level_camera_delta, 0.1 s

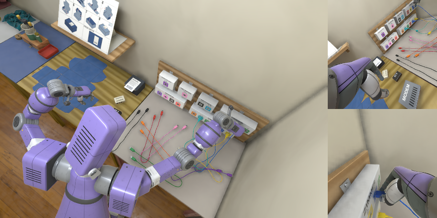R 555 1012 489, 38 82 44, 76 0 -66, 1, tips 8 36 124, 15 59 127, 7 45 62, -10 43 56. L -350 987 606, 1 100 0, -77 1 -64, 15, tips 15 -25 124, 15 -68 125, 6 -43 75, -10 -40 67. Base. Camera 1251, 9 86 50, 99 -10 0

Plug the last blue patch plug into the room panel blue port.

R501500509501499499499t512533484i508463480m500500500r500500500 L501501502500500500501t500501500i501500500m500500500r500500500 B500500500
